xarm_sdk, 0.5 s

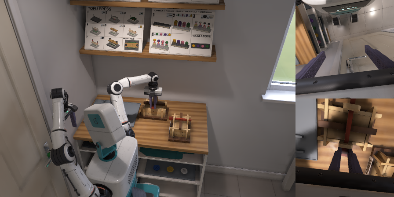R -42 -614 124, 0 0 -100, -100 -6 0, 19. L 304 -30 315, 0 0 -100, 0 100 0, 128. Base. Camera -367 827 1242, 20 -79 -58, -97 -24 -1
right.set_servo_cartesian([-41.9, -613.7, 124.1, -179.8, -0.1, -86.6])
right.set_gripper_position(125)
left.set_servo_cartesian([303.8, -29.5, 315.0, -179.9, 0.0, -179.9])
left.set_gripper_position(850)
base.move(0.0, 0.0, 0.0)

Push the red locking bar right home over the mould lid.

right.set_servo_cartesian([-41.7, -612.2, 124.8, -179.8, -0.2, -86.6])
right.set_gripper_position(304)
left.set_servo_cartesian([303.8, -29.6, 315.0, -179.9, 0.0, -179.9])
base.move(-0.1, 0.0, 0.0)
